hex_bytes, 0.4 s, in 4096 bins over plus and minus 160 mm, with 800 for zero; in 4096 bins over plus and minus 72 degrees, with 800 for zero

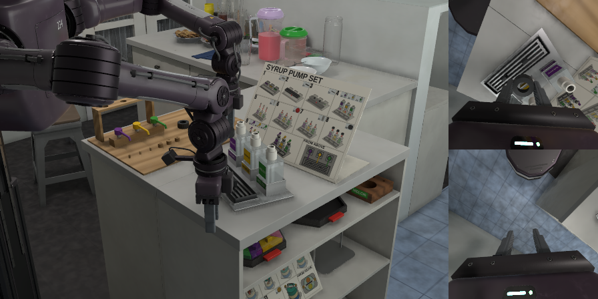R -35 624 956, 0 100 0, 12 0 99, 40. L 0 622 1431, 0 100 0, 35 0 94, 42. Base. Camera 783, -1 43 90, 100 1 0

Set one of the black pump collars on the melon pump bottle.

80480D7FC800800800A1E7637EE7D18028027E4B50800800800
